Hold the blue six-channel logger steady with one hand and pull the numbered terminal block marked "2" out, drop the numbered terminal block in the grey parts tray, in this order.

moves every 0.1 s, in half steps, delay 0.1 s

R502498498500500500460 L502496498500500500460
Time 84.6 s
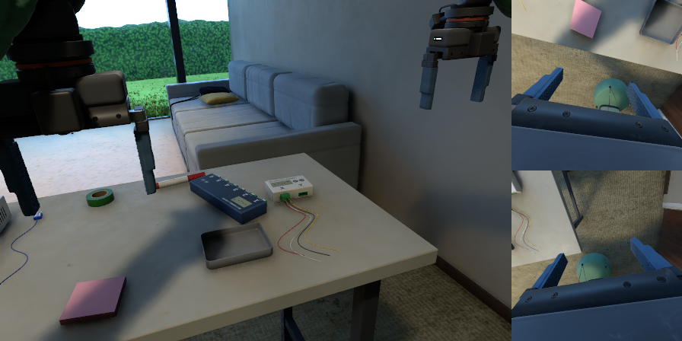C523 R591533403500600500595500531110e694528351 L455537329500600500595500531110e413532222

R496498499500496500460 L503498505502502500460
R486500502500490500460e485488508 L506500513504506499460e504496515
R473504504500482500460e480474513 L510502528507514497460e501486516
R459508505500472500461e473464516 L513504541509520495460e500478522
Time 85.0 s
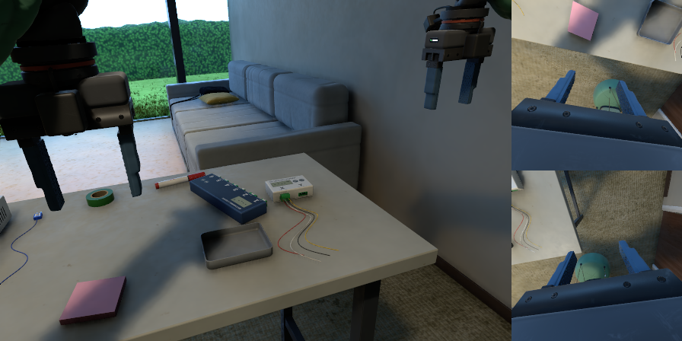C523 R587534404501600500592499539055e693525353 L456538333501600502597498526053e412530223

R450512508500466502500e467458517 L516508549511522496460e501474529
R448510510500464502500e464446518 L517508556513526494468e500468526
R448510508502464500500e463442518 L519508558515526494500e505480531
R446510507502464500500e455450517 L519506558515526494500e511502534
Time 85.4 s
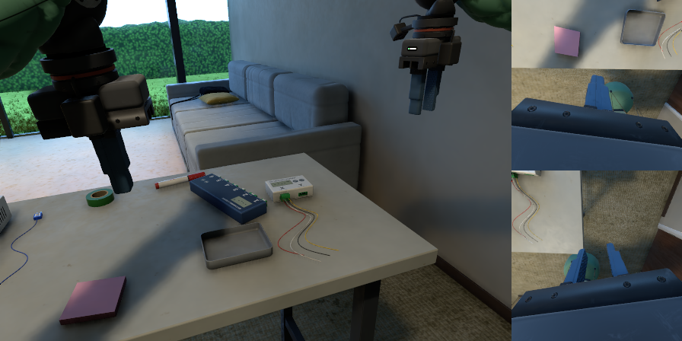C523 R576537406501600500579499561035e687514356 L459540345507599510599493508000e412524227

R446510509500464502500e445474515 L519508558515528494500
R446510509500464502500 L518508560515528494500
R446512509500464502500 L518510560515526494500
R444512507502464500500 L520508560515528494500
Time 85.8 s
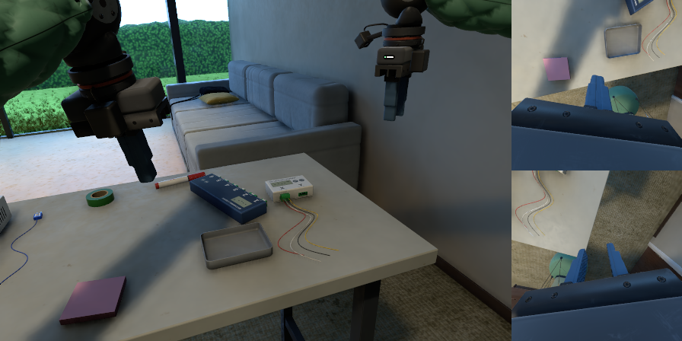C523 R563540409500600500559500580035e677510359 L462543358514597518598488486000e415527234

R444512507502464500500 L521508558515528494500
R444510507500464500500 L521508558515528494500
R448510510500464500500 L519508556515526494500
R446510509502462502500 L521508558515526494500e532534550
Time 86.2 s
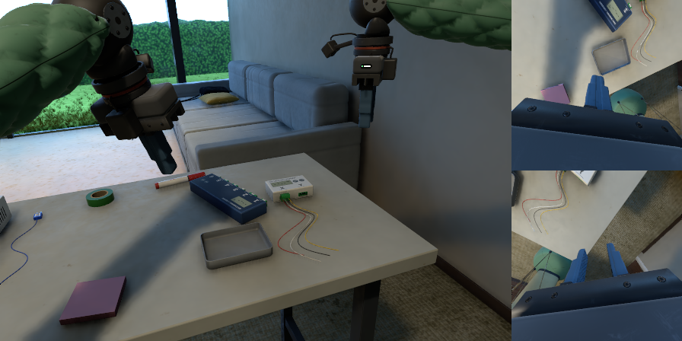C523 R551543411501600500536500593035e665510360 L466545371523594524593486465000e419531241

R446512509502464502500 L519508558515526494500e534534550
R446512507500464500500 L521510556515528494500
R444512507500464500500 L519510556515528494500
R444514507502464500500 L519510556515526494500
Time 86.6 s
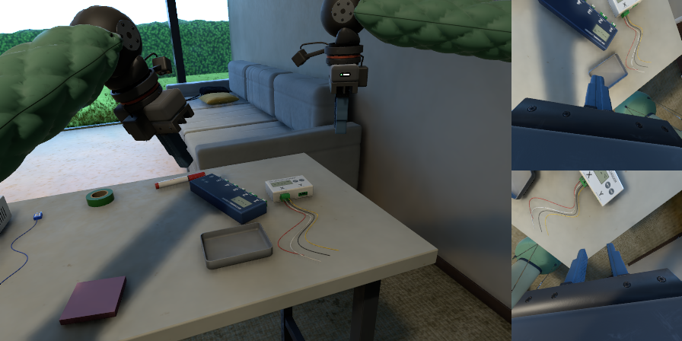C523 R538547413500600499509500600035e653510361 L470548383533590528583487445000e425536249

R446514507502464500500e428496496 L519512554515526494500
R448514508500464502500 L519512554515526494500
R448514508500464502500 L519514554513528494500
R448520506502464500500 L519516554513526494500
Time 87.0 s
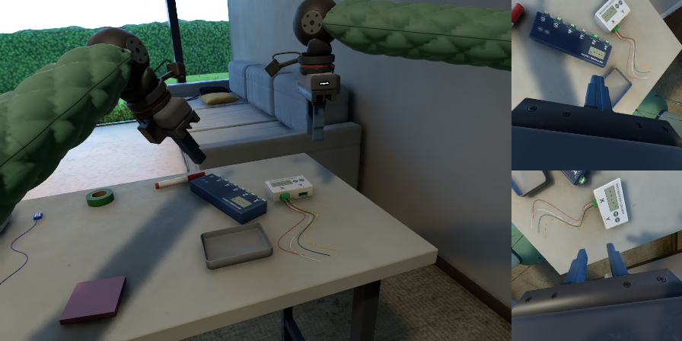C523 R526551415500600499482501598035e640509360 L473552395543585529569490429000e431539258

R446520505502464500500 L521518554515526494500
R448520506502464500500 L518518550515526494500
R450522506502464500500 L518520548515526496500
R451524504500464502500 L518522548515526496500
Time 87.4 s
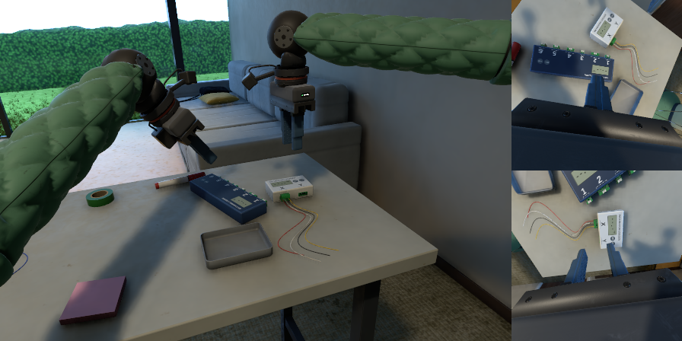C523 R515556417501600500456500590035e627510358 L477557407553580528553495415000e439542268

R451524504500466502500 L518524548513522496500
R455524505502470500500 L515526543509516497500
R455528503502478500500 L514526537506510499500
R457530503 L511524532
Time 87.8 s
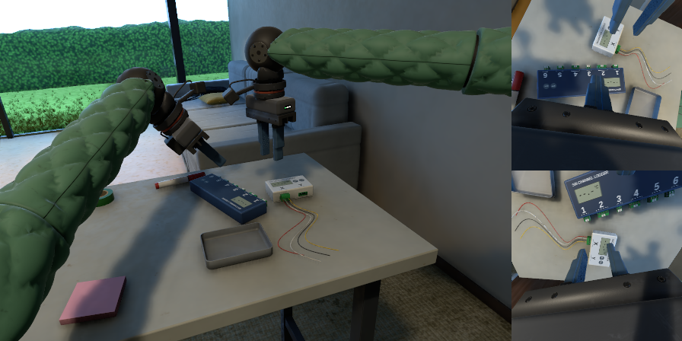C523 R505562418500600500438500578035e617511355 L480563416558577526542500409000e446543275

R464526500 L510520526
R476518498 L507514517
R490510498 L505506507
L504500501
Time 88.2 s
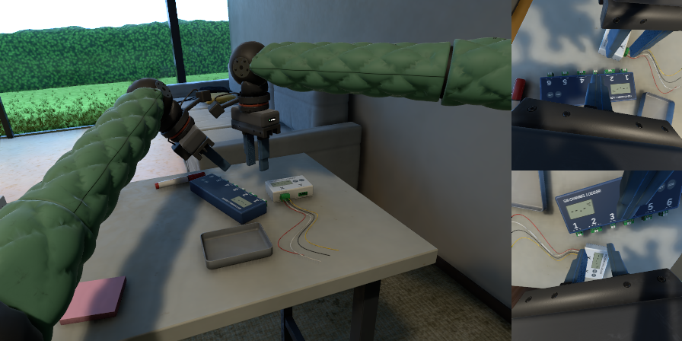C523 R497568419500600500437500577035e606513352 L481567421559577527541500409000e451543280

hold
L502496498
hold
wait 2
L505492497
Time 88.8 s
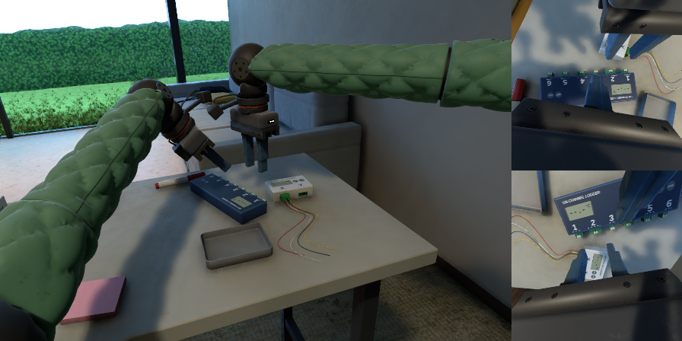C523 R497568419500600500437500577035e606513352 L481568421558577527541500409000e451544280

hold
hold
hold
R499514496e464506484 L500510498
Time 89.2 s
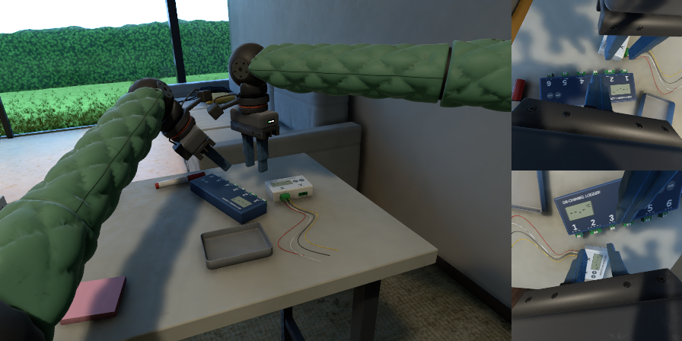C523 R497568419500600500437500577035e606513352 L481567421558577527541500409000e451544280

R497534495500498500500 L498522500
R495546495 L498534500
R497548495 L498536498e518506515
R499544494 L498534498498500500500
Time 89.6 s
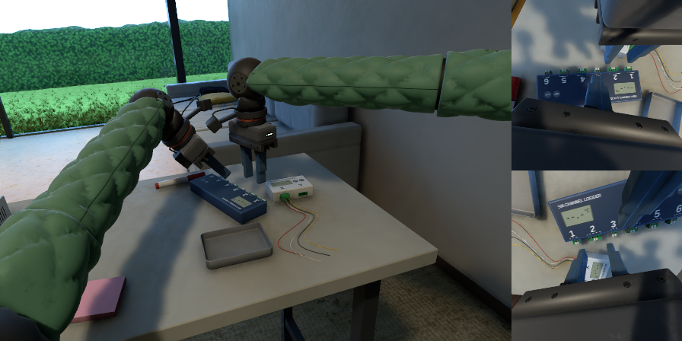C523 R496576419500600500436500577035e605515351 L481573421558577527541500409000e452545280

R499538492 L498524498
R499528494 L504516499
R501516496 L502510498
hold
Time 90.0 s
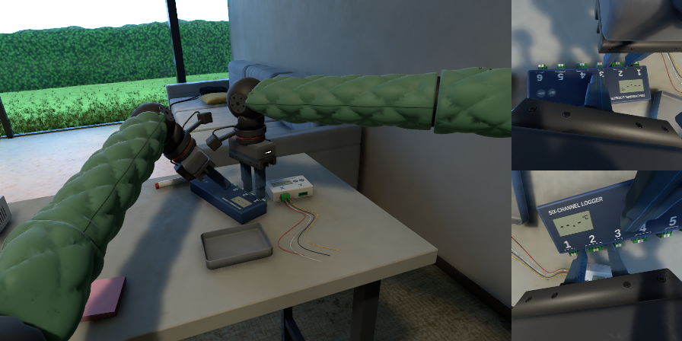C523 R495584418500600500436500577035e603520349 L480579421559577526541499409000e452547280

R503500496
hold
hold
L502498498
L503502496
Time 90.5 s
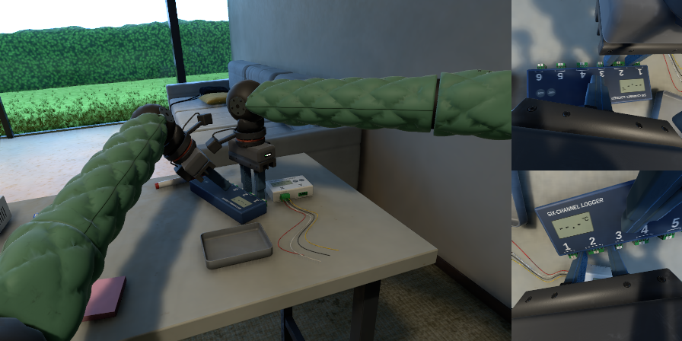C523 R495585418500600500436500577035e603521349 L480579421559577526541499409000e453547280

L503506496
L501512496
R502496498 L501518496500500500500
hold
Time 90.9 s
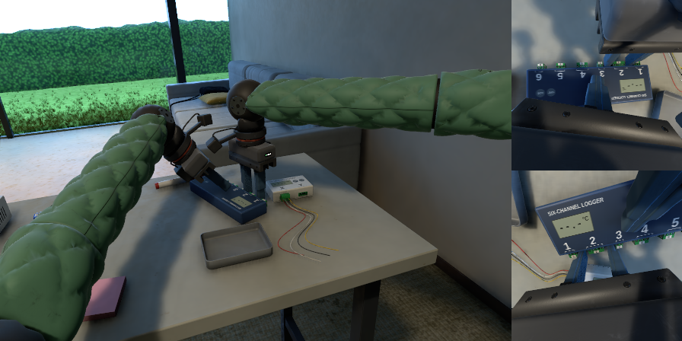C523 R495585418500600500436500577035e603521349 L480580421559576527541500409000e453548279

hold
hold
R502498498500500500465 L501520496
L501524496
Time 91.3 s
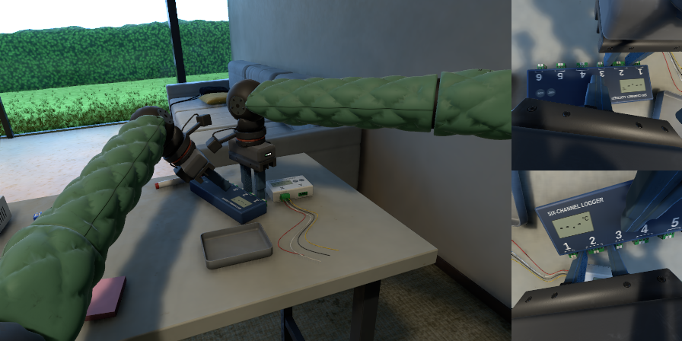C523 R495585418500600500436500577035e602521349 L480580421560576527541500409000e453548279

L501528496
L499532496
L499536496
L499540496
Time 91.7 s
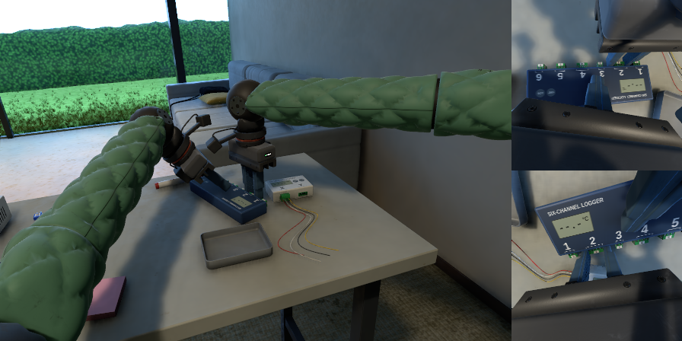C523 R495585418500600500436500577024e602521348 L480580421560575527541500409000e453549279

L499542496
L499544496
hold
R504496501498496500500
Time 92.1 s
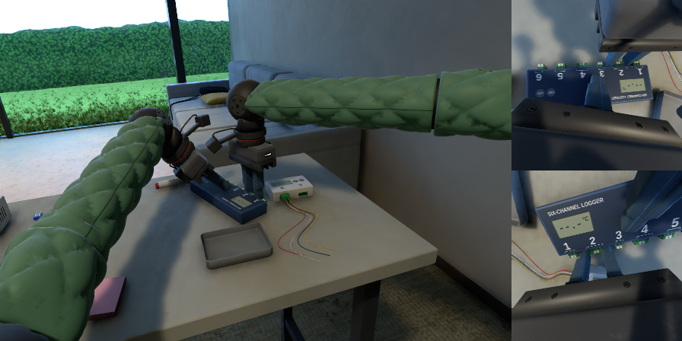C523 R495585418500600500436500577024e601521348 L480580421561574528541501409000e454549280

R506496503498490500500
R506496503500488500500
hold
R506496501500504500500
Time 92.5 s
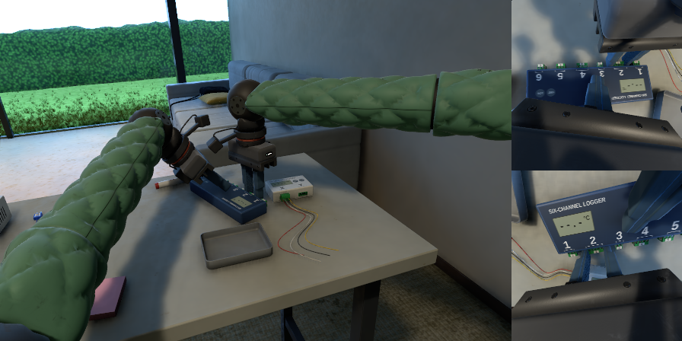C523 R495585418500600500433500574024e601521348 L480580421561574528541500409000e454549280

R508496501500518500500
R508496501500522500500
hold
R506496503502498498500
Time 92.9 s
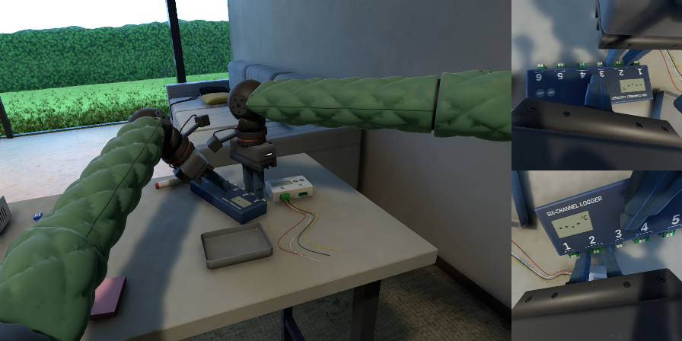C523 R496585418499600499440500580024e601522348 L480580421561574528541500409000e454549280

R506496503502482498500
R506496503500478500500e485492493
R506496503
R508496501500504498500
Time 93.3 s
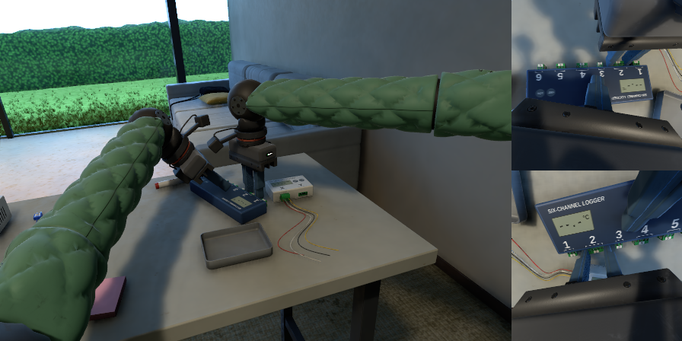C523 R495585418499600499432500574024e601520348 L480580421561574528541500409000e454549280

R508496501500518498500
R508496501500522500500
hold
R508496503500498498500
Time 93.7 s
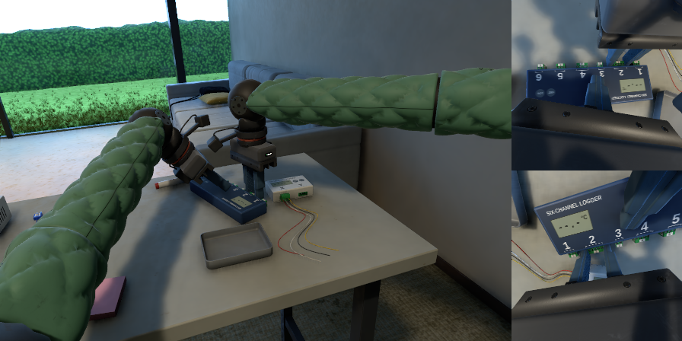C523 R496585418499600499439500580024e602521348 L480580421561574528541500409000e454549280

R507494505502482498500
R507494505502478500500
hold
R508494503500504498500
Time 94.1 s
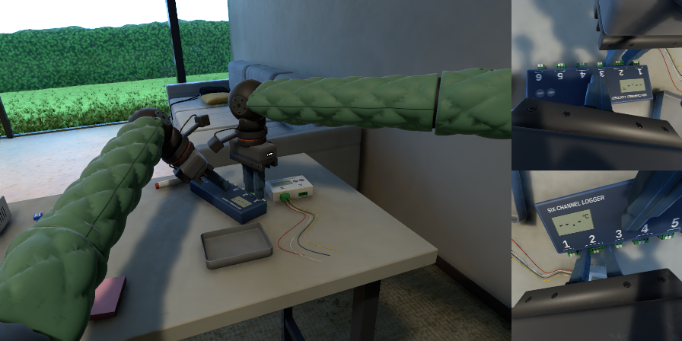C523 R496585418499600500432500574024e602521348 L480580421561574528541500409000e454549280

R510494502500518498500
R510494502500522498500
L499544496
R508494503502498500500
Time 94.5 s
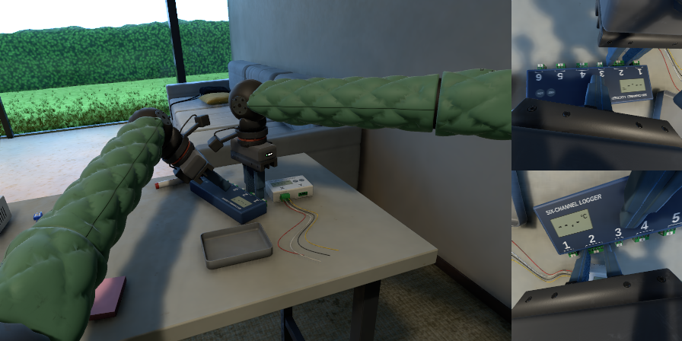C523 R496585418500600499440500580024e602521348 L480580421561574528541500409000e454549280

R507494505502482500500
R509494506500478498500
R507494505500486498500
R510494504500502498500
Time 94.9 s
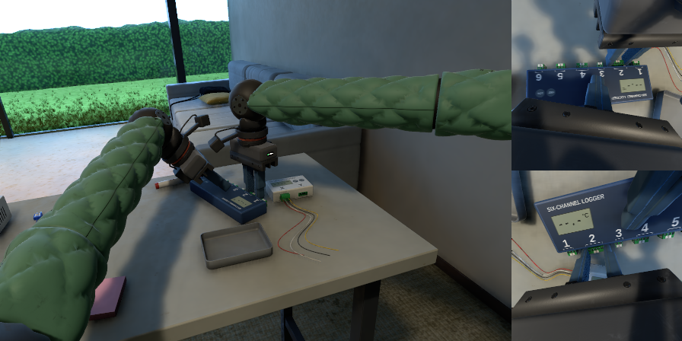C523 R496585418499600500433500574024e602521348 L480580421561574527541500409000e454549280

R512494504500520498500
R512494504500524498500
hold
R509494506502500500500
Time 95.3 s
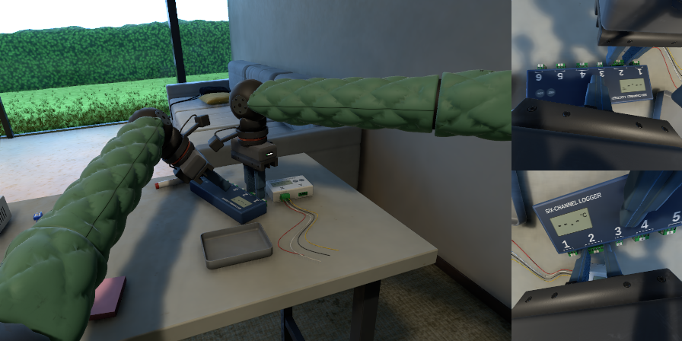C523 R496585418500600499440500580024e602522348 L480580421561574528541500409000e454549280

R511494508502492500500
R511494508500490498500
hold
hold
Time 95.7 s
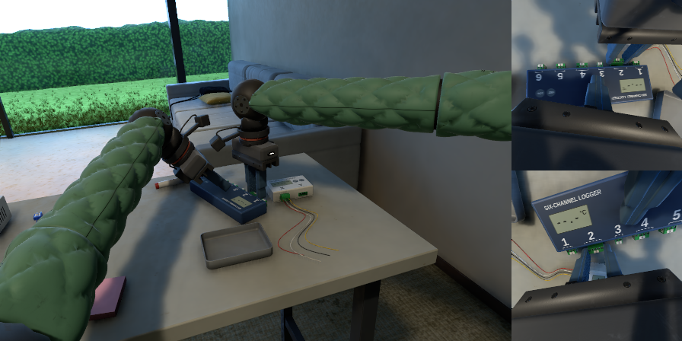C523 R497585419500600499437500577024e602521349 L480580421561574528541500409000e454549280

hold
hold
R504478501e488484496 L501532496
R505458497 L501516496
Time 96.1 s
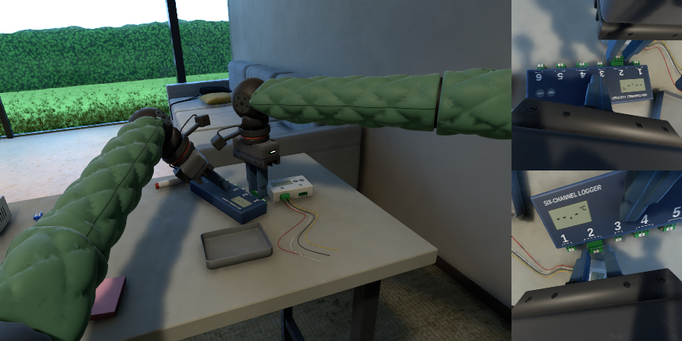C523 R497584419500600500436501577024e603520349 L480580421561574527541500409000e454549280

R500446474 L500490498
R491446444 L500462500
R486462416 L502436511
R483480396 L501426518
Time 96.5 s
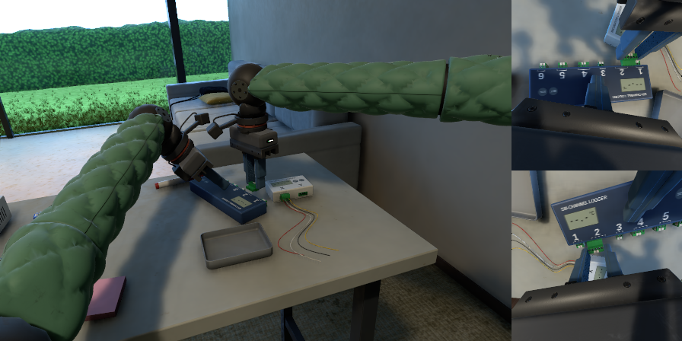C523 R495575413500600500436500577025e609517352 L479576422559576526541499409000e453545281

R484496392e501520496 L497440528
R479502393e493520493 L494456536
R478506403e486524489 L494470536
R481510410e486524489 L494476534
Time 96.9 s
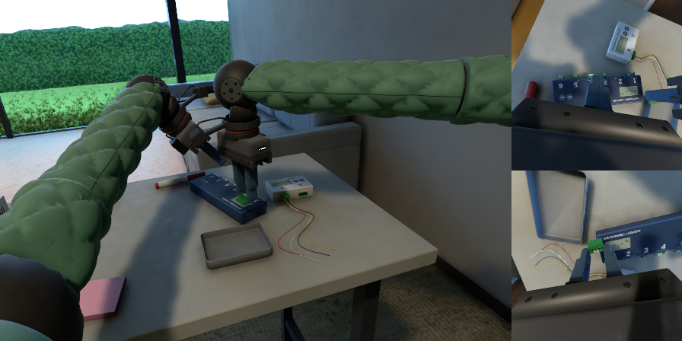C523 R492573393500600500436500577024e613519353 L478565427559576526541500409000e456538287

R486514429 L494480525
R489522443 L497480520
R494522461 L498484514
R498516477 L501488508
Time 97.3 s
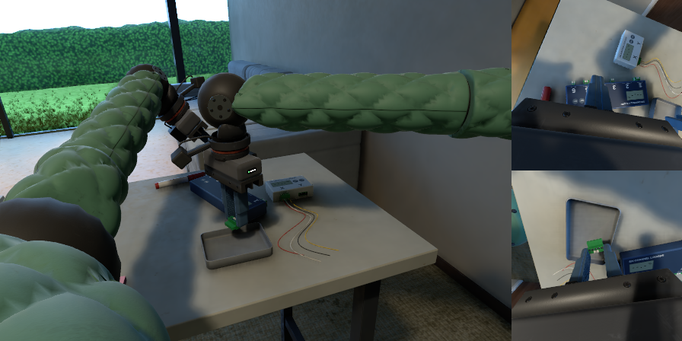C523 R488577377500600500436500577024e612523352 L476561434559576526541499409000e462532294

R500508490
L502498498
hold
hold
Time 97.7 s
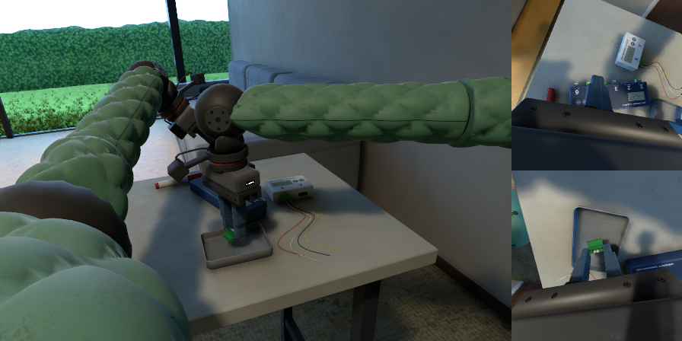C523 R487580375500600500436501577024e612524352 L476560435559577526541500409000e463530295

hold
hold
R504496499
hold
R504496499
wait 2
R502496498
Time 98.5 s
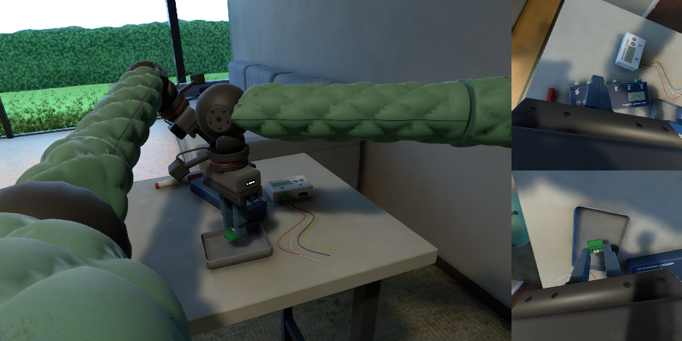C523 R488580375500600500436500577024e613524352 L476560435559577526541500409000e463530295

R502502498
R502514498
R503520496
R503518496
R502512498
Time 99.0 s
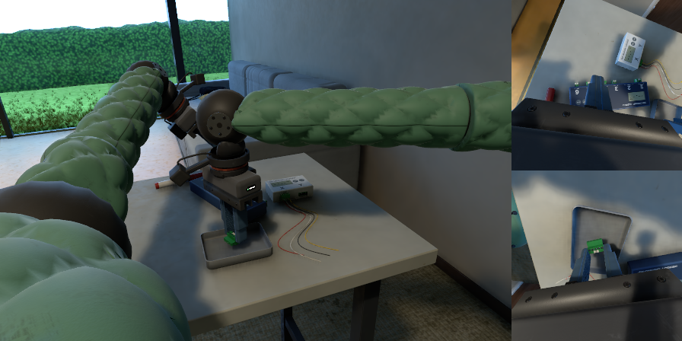C523 R488583374500600500436500577024e613527351 L476560435559577526541500409000e463530295

hold
hold
hold
hold
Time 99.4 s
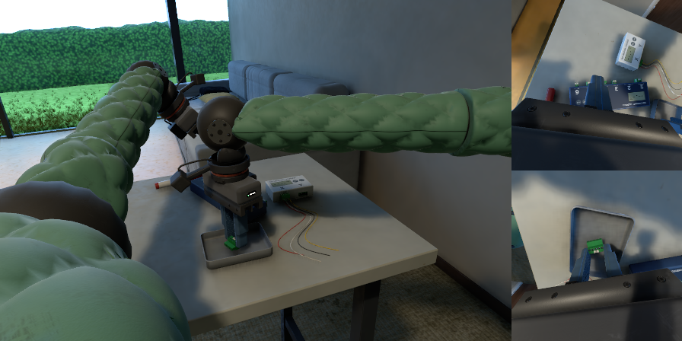C523 R488585374500600500436500577024e612527351 L476560435559577526541500409000e463530295

R502496498500500500515
hold
hold
hold
hold
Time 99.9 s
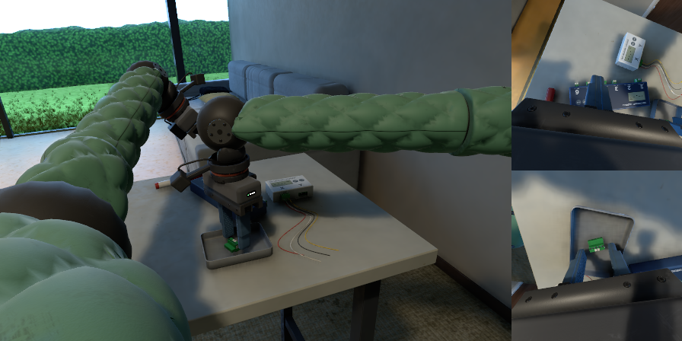C523 R488584375500600500436501577039e612527351 L476560435559577526541500409000e463530295

hold
R502494498
R502480498
R502460498
R502436498
R502422498e488466502
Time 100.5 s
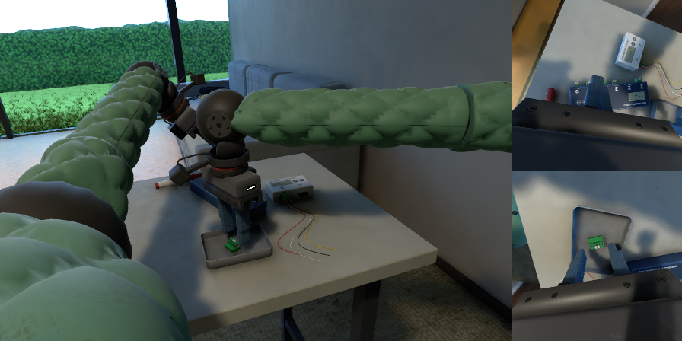C523 R488579374500600500436501577039e613524352 L476560435559577526541500409000e463530295

R502424498e486464502
R502436498e484472499
R502454498
R504468499
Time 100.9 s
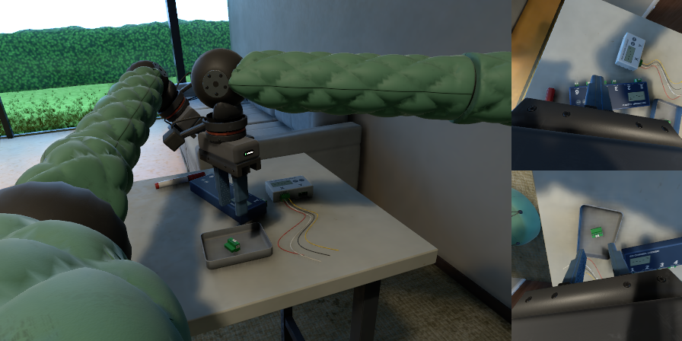C523 R488566374500600500436500577039e613517353 L476560435559577526541500409000e463530295

R504484499
hold
hold
hold
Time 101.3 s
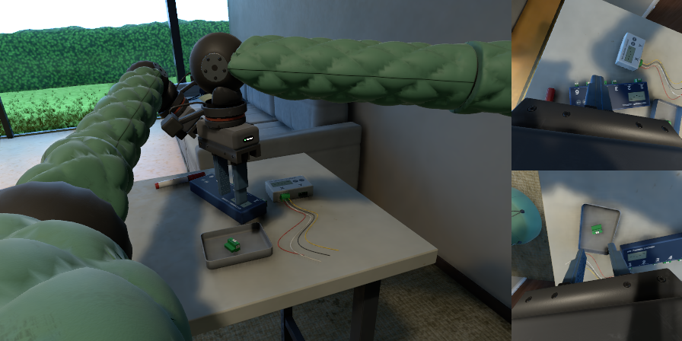C523 R488562375500600500436501577039e613515353 L476560435559577526541500409000e463530295

hold
hold
hold
hold
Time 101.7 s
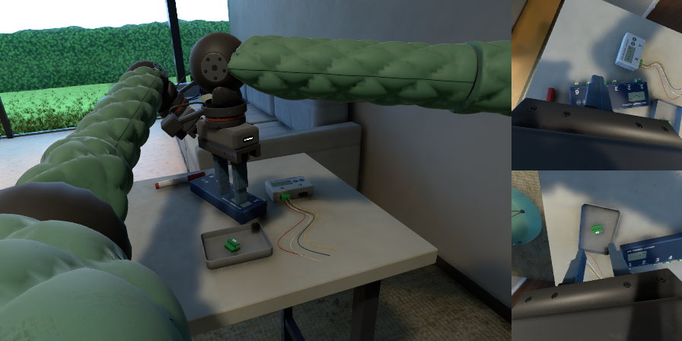C523 R488562375500600500436501577039e613515353 L476560435559577526541500409000e463530295

hold
hold
hold
hold
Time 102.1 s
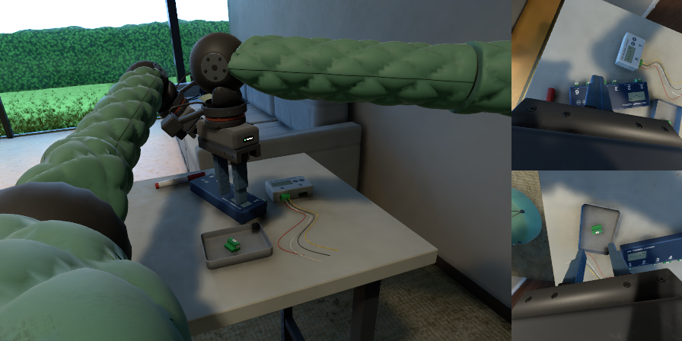C523 R488562375500600500436501577039e613515353 L476560435559577526541500409000e463530295

done
